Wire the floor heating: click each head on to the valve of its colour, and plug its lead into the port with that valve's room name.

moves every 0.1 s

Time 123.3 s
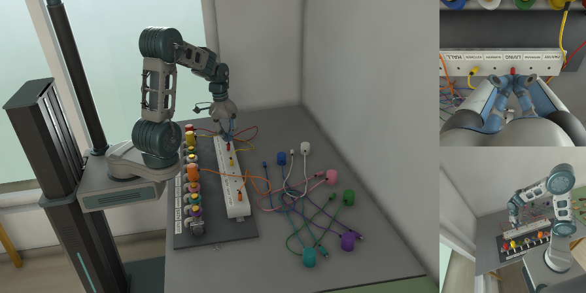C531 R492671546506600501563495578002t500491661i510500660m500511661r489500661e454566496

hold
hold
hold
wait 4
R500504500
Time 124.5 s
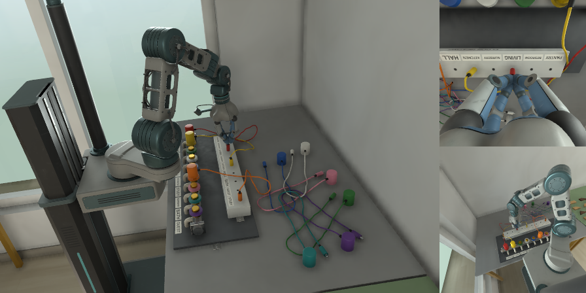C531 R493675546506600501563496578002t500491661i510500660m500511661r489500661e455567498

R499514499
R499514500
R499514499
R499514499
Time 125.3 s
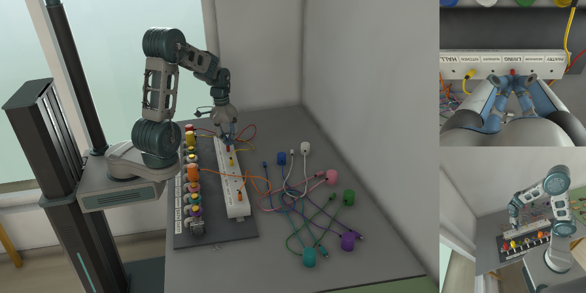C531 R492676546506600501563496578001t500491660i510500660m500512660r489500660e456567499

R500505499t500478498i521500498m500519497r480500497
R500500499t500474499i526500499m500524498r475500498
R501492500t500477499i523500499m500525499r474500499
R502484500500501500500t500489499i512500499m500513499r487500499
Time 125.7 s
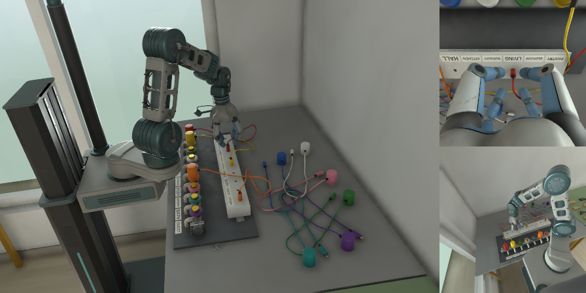C531 R493674546505600501563496578051t500465658i534500658m500535657r465500657e455567498

R509474501501506500500t500497500m500505500r495500500
R517467501501512500500m500500501
R530469501501521501500m500499500r501500500
R540477501501530501500m500499500r501500500
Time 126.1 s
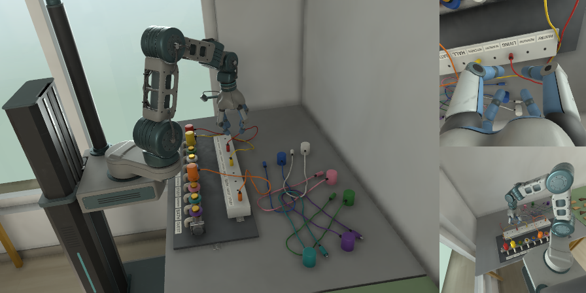C531 R502662546505600501579496561054t500464658i536500657m500537658r463500657e455566496

R548488501501537501500
R551496502501542501500
R553500502501544501500
R553500502501545501500e534518516
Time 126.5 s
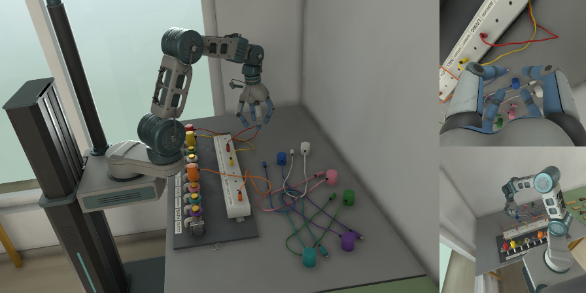C531 R523659548502600500600498504054t500464658i536500657m500537658r463500657e467570503

R552500501501545500500
R552501500501545500500
R553503502501543500500
R553507502501541500500
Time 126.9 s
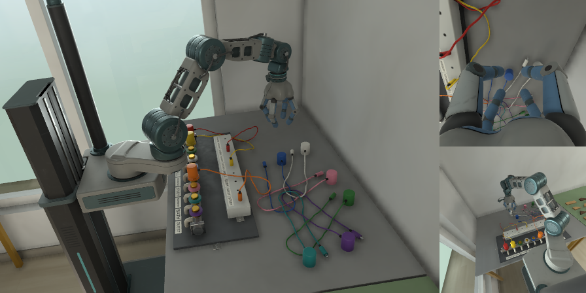C531 R546660549501600500582499443054t500464658i537500657m500537658r463500657e483579511

R552516501501536500500
R550525501500529500500
R542533502500521499500
R532535503500514499500
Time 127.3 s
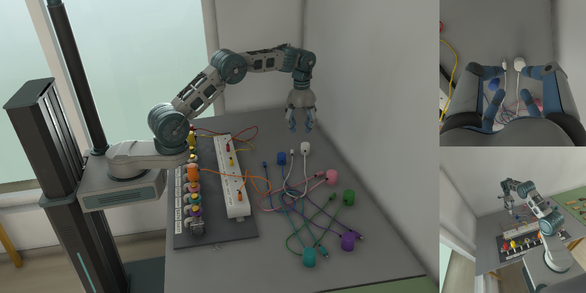C531 R565671550499600500554500416054t500464658i537500657m500537658r464500657e499594519

R519527501500507499500
R510518501500503499500
R503508501
hold
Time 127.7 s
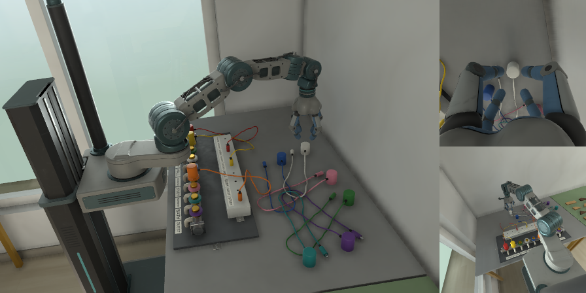C531 R569678550500600500549500413054t500464658i537500657m500537658r464500657e503601522

hold
R500504500
R500510500
R500517501
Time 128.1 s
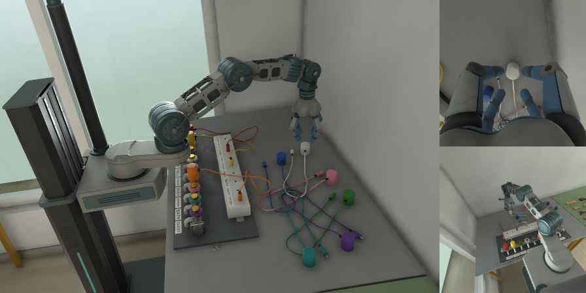C531 R569680550500600500550500413054t500464658i537500657m500537658r464500657e503602522

R501523501
R501525501
R501524500500500499500e503512499
R500517500
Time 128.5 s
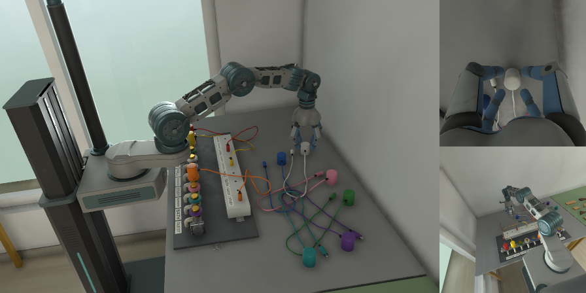C531 R569691550500600500550500413054t500464658i537500657m500537658r464500657e505606523

R500511499
R500505500
R500502500
hold
hold
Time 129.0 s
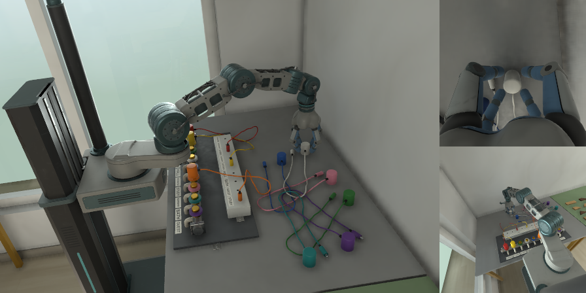C531 R569692550501600500550500413054t500464658i537500657m500537658r464500657e505607522

Rt500506500i496500501m500495500r504500501
hold
Rt500506499i495500500m500495500r505500500
Rt500506500i494500500m500495500r506500500
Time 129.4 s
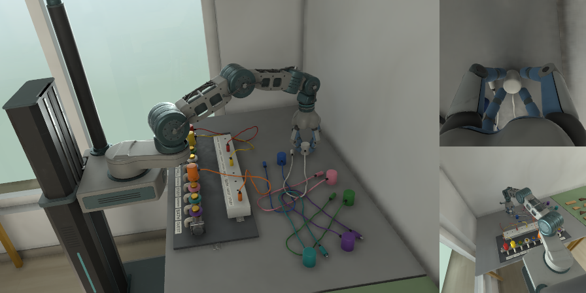C531 R569692550501600500550500413043t500470657i532500658m500532658r468500658e505607522

Rt500506500i494500500m500495500r506500500
Rt500505500i494500500m500495500r506500500
Rt500506500i494500500m500495500r506500500
Rt500506500i494500500m500495500r506500500
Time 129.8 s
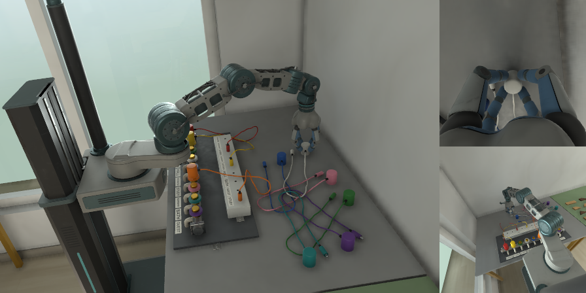C531 R569692550501600500550500413032t500476658i526500658m500527658r474500658e505607522

Rt500500499i494500500m500499500r501500500
Rt500508496i489500495m500488495r512500495
Rt500521488i471500482m500469482r531500482
Rt500530482i458500469m500456470r544500469
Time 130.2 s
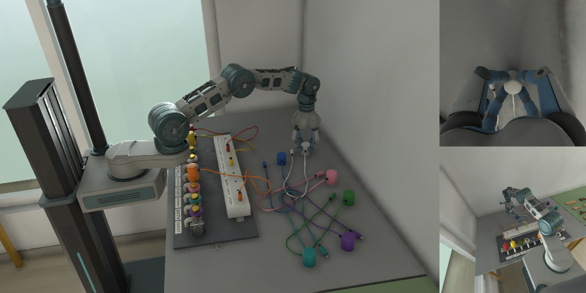C531 R569692550501600500550500413028t500478657i523500657m500525657r476500658e505607522

Rt500524486i465500477m500464477r537500476
hold
Rt500523487r536500477
hold
R500498500
R500494500
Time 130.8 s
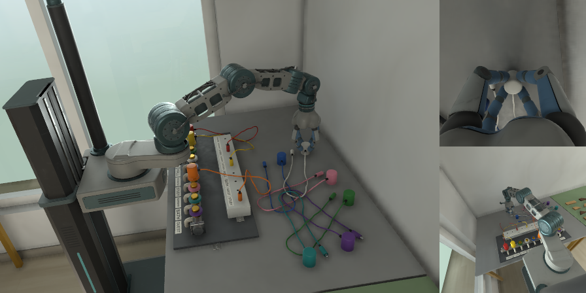C531 R569692550501600500550500413028t500478656i523500657m500525657r476500657e505607522

R499484500
R497472500500499500500
R492460499500497500500
R484451497500494500500t500526485i462500473m500460473r540500472
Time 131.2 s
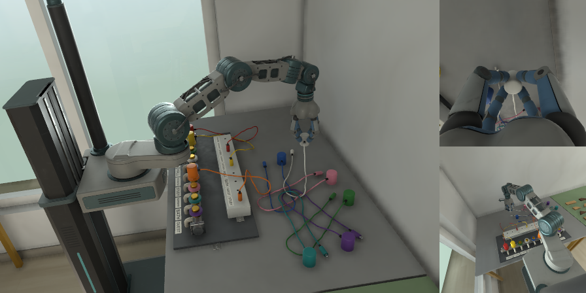C531 R567679550501600500552499415028t500478656i523500657m500525657r476500657e503601521

R475447496500491500500t500529482i458500468m500456468r544500467
R466448496500488501500t500532480i455500464m500453464r547500463
R458456495500483501500
R451467494500478501500e462466477
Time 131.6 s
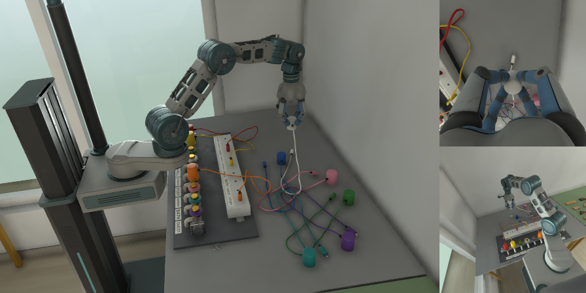C531 R552659547501600500569499427027t500478656i522500657m500525657r476500657e490584515

R445480492500473501500e459470474
R439491491499468501500e457473474
R436498492499464501500
R434500492499463501500
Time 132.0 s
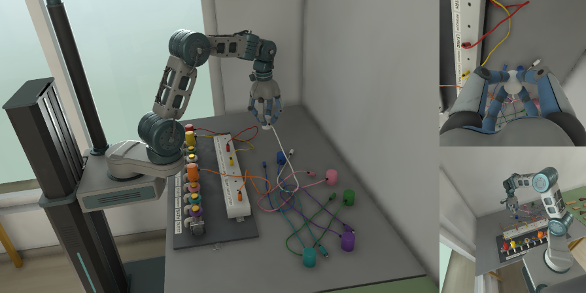C531 R527656543502600500594498467027t500478656i522500657m500525657r476500657e472572503

R434500491500464501500
R434500491500464501500
R434500491499463501500
R434501491499463501500
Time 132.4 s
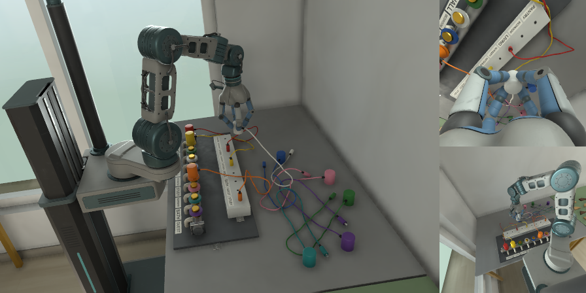C531 R499656539502600500598498519027t500478656i522500657m500525657r476500657e454564491

R434501491499463502500
R434500491499463502500
R436503492499465501500
R438508492500470501500
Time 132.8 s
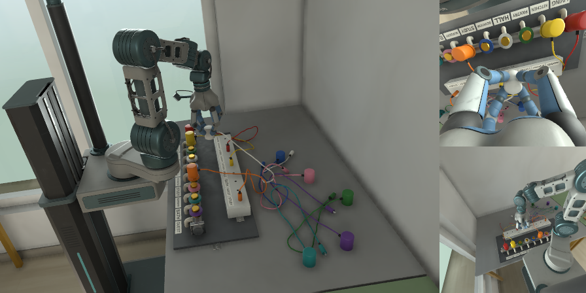C531 R472657534502600500576498565027t500478656i522500657m500525657r476500657e441562478

R447515493500477501500
R459522494500485502500
R473523497499492502500e498500503
R486518499
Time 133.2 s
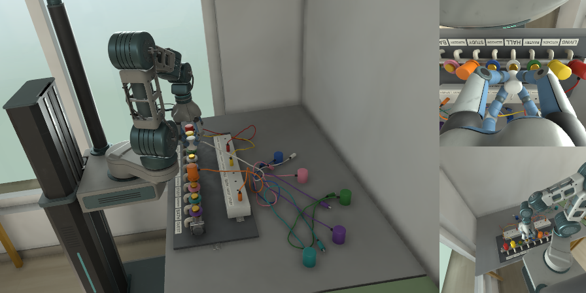C531 R457665532501600500563500578027t500478656i522500657m500525657r476500657e439562472

R494511499t500531480m499453463r547500462
hold
R500501500
hold
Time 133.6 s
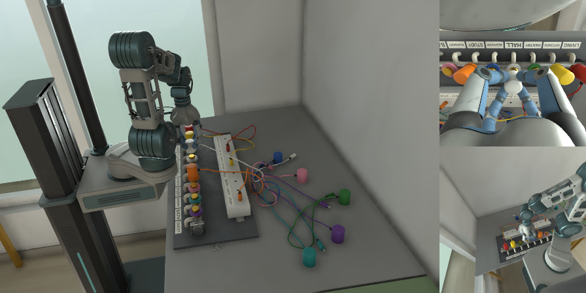C531 R456667531500600500563500578027t500478656i522500657m500525657r476500657e439562474

hold
R500504501
R499509501
R499513501
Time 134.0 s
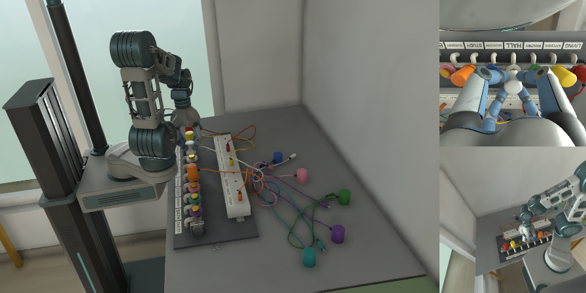C531 R456670532500600500563500578027t500478656i523500657m500525657r476500657e439562476

R499514502e499501511
R499514501
R499513500t500531481m499453463
R500512500m499453463
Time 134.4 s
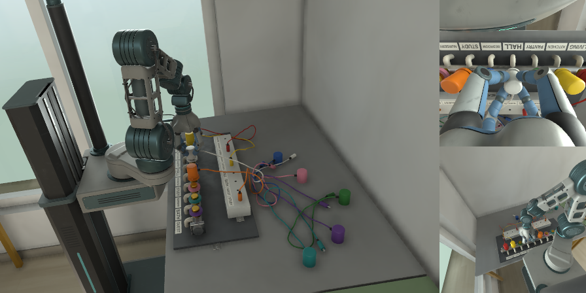C531 R456675532500600500563500578027t500478656i522500657m500525657r476500657e440563480

R500512500t500532479i455500464m500454464r547500463
R500515500
R500517500
hold
hold
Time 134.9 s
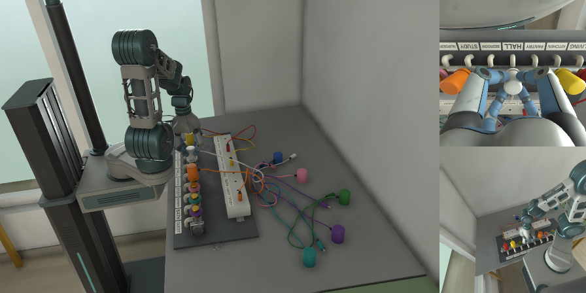C531 R456676532501600501563499578027t500478656i522500656m500524656r476500657e440562481

R500514501t500525486i464500476m500463476r538500475
R500512501t500509496i486500494m500486494r514500494
R500507500t500499500i501500500m500501500r499500500
R500502500t500497500i503500500m500503500r497500500
R501495500500500500500t500495500i505500500m500505500r495500500
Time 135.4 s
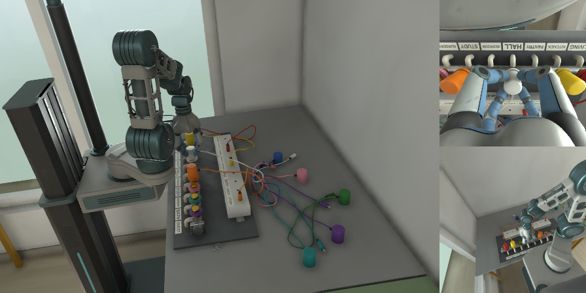C531 R456675532500600500563500578033t500475656i525500657m500527657r473500657e440563480

R503486501500502500500t500492500i508500500m500507500r494500500
R509473501501506499500t500492501r494500500
R517467501501512499500t500495501m500502501r497500500
R527470501502521498500t500499501i502500501
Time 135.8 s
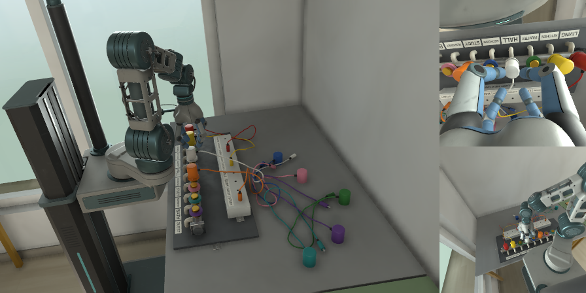C531 R461664533502600501572498569047t500467657i532500657m500533657r468500657e438562474

R537478502503530496500
R543488503504538496500
R545496504506542496500
R547500503507543496500
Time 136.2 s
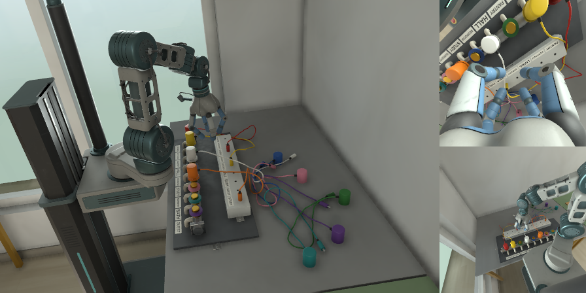C531 R479660534509599506597490520045t500468658i533500658m500532658r468500657e439562476

R547500503508543496500
R546500503509542497500
R546501503510542497500
R546501503511542497500
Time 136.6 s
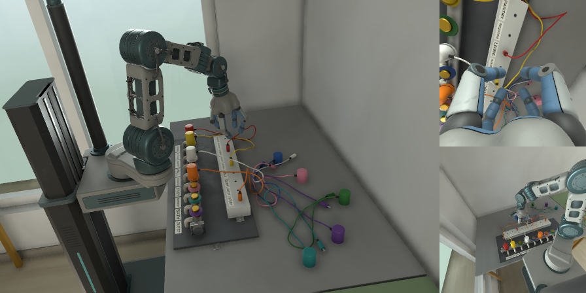C531 R499660536517598510590489458045t500468658i533500658m500532658r468500657e444563481

R546500503512542498500
R546500504513542499500
R547500504513542499500e519509509
R547500504514541500500
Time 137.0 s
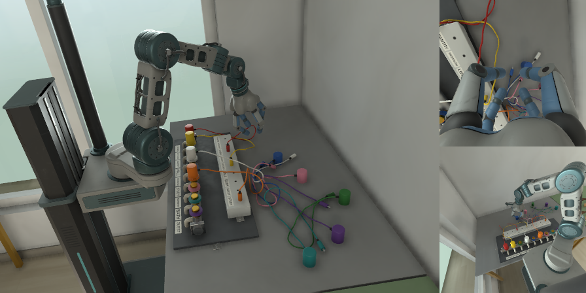C531 R520660538525596515548501412045t500468658i533500658m500532658r468500657e452566486

R545501503515540500500
R547506504515537500500
R547512504514533500500
R546522503512527500500
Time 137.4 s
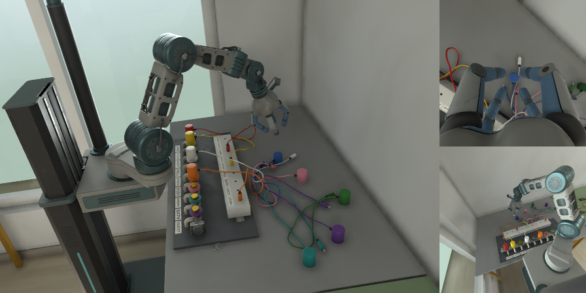C531 R539663540533593519498521402045t500468658i533500658m500532658r468500657e463571490

R543531504509520500500
R535536504506513500500
R524535503504507500500
R512526502502503499500
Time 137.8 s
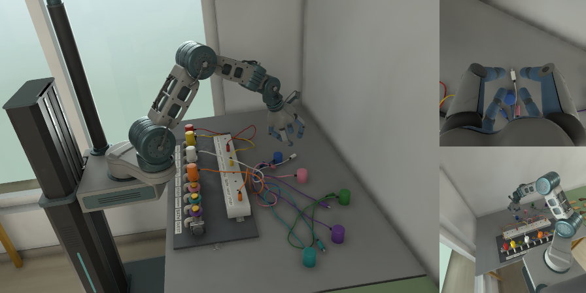C531 R553677541535592521480529406045t500468658i533500658m500532658r468500657e476579496

R504517501
R500508501
hold
hold
hold
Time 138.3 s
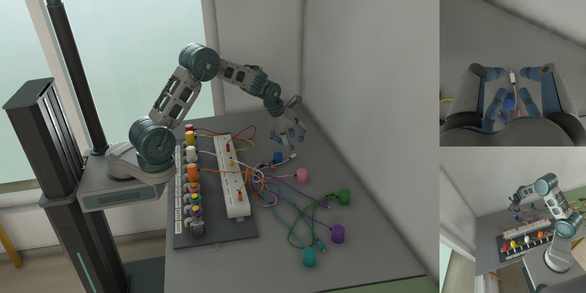C531 R553680542536591521480529406045t500468658i533500658m500532658r468500657e478581497

R501509501500501500500t500505500i495500500m500495500r505500500
R503519501500503501500
R505529502500504501500t500501500i498500500m500499500r501500500
R505533503500504500500t500507497i489500496m500489496r510500496e512521509
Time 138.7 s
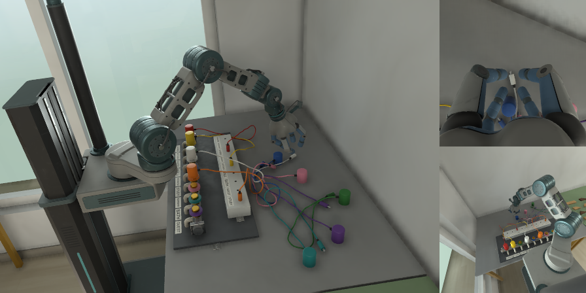C531 R555687542535591519477529407037t500472658i529500658m500528658r471500657e482585500

R503528501500503500500t500501500i499500500m500499500r501500500e509518506
R501518499
R500508500
hold
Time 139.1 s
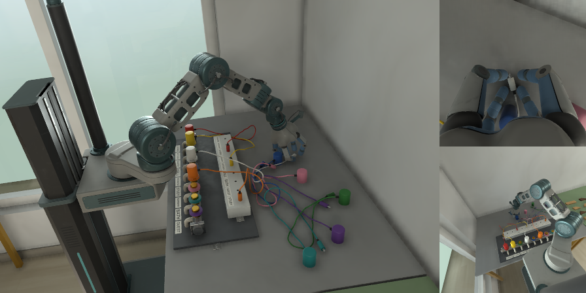C531 R555696542536591518474529408033t500473657i527500657m500526657r474500657e484590502

Rm500502501
hold
Rm500503501r498500501
Rt500505500i495500500m500497501r503500501
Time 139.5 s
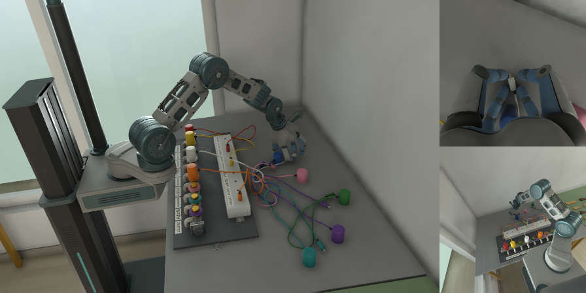C531 R555696543536591518474529408034t500473657i527500658m500526657r474500657e484590502

R500502500
R500503500t500505500i494500500m500496501r504500501
Rt500505500i494500500m500495500r504500500
Rt500505500i495500500m500495500r505500500
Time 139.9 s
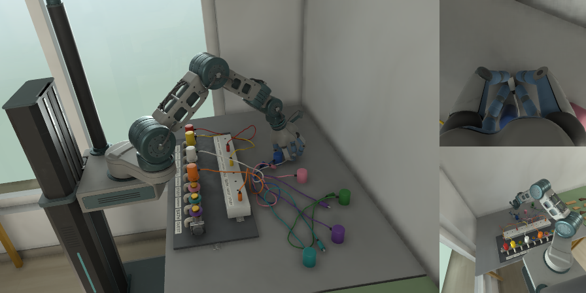C531 R555696543536591518474529408023t500479658i521500658m500521658r478500657e485590502

Rt500505500i494500500m500500499r500500501
Rt500505500i494500500m500501500r499500500
Rt500505500i494500500
Rt500505500i494500500
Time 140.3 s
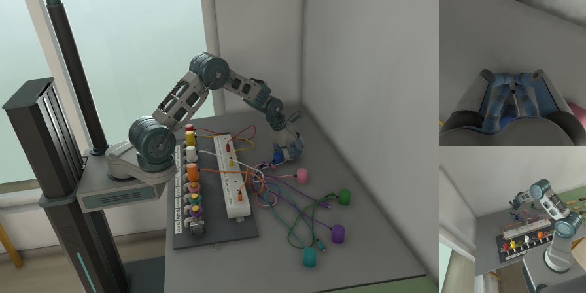C531 R555696543536591519474529408016t500485658i515500658m500521657r479500657e485590502

Rt500506499i494500499
Rt500506499i494500499
R503502502t500507499i494500499
R507502505t500505499i496500499
